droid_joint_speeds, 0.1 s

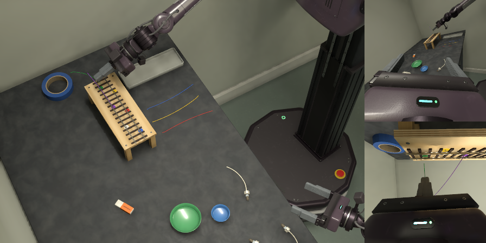R joints 15 31 -19 64 1 -9 34, 693 -396 1003, 92 -9 -39, 6 100 -7, 0. L joints 21 66 -62 62 13 76 -146, 476 367 1065, 41 -91 -7, -84 -35 -41, 110. Torso joints 945. Base. Camera 1132 741 2604, -30 -44 -85, -80 60 -3

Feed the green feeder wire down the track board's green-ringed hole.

[0.00, 0.00, 0.00, 0.00, 0.00, 0.00, 0.00, 1.00, 0.00, 0.00, 0.00, 0.00, 0.00, 0.00, 0.00, 0.00, 0.000, 0.000, 0.000, 0.00]
